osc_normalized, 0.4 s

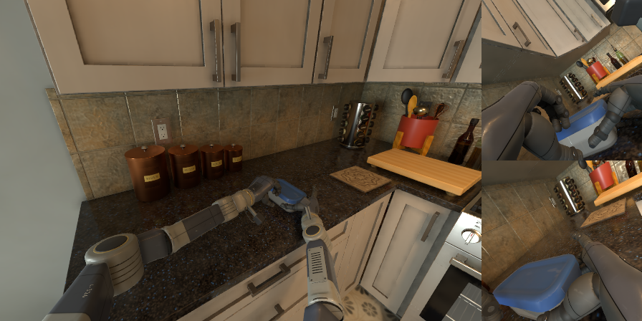R 820 -33 37, 71 64 -31, 70 -68 20, 96, tips 20 -10 123, 27 143 96, 3 77 128, -14 70 124, -31 110 98. L 781 35 85, 65 -48 -59, -48 35 -81, 28, tips 17 3 124, 20 -39 114, 5 -41 112, -9 -30 82, -19 -32 77. Camera 125 22 505, 89 21 -41, 23 -97 0

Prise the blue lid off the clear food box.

[0.000, -0.001, -0.006, -0.024, -0.021, 0.002, -0.86, -0.001, 0.009, 0.000, 0.000, 0.000, 0.000, 0.000, 0.000, 0.000, 0.000, 0.000, 0.000, 0.000, 0.000, 0.000, 0.035, -0.022, -0.004, 0.000, 0.000, 0.000, 0.40, 0.000, 0.000, 0.000, 0.000, 0.000, 0.000, 0.000, 0.000, 0.000, 0.000, 0.000, 0.000, 0.000, 0.000, 0.000]
